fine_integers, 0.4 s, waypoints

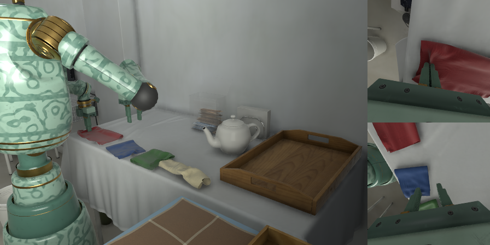R 393 -132 121, -1 1 -100, 100 -9 -1, 40. L 349 211 15, 1 0 -100, 4 -100 1, 2. Base. Camera -334 -1142 495, 68 66 -31, 69 -72 -5
39282,-13194,12149,-23124,-21089,-16,3978,34946,21083,1505,31359,618,133,185,0,0,0

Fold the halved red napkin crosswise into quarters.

39283,-13192,12145,-23124,-21088,-16,3978,34896,20651,2957,31355,613,151,543,1,11,-1
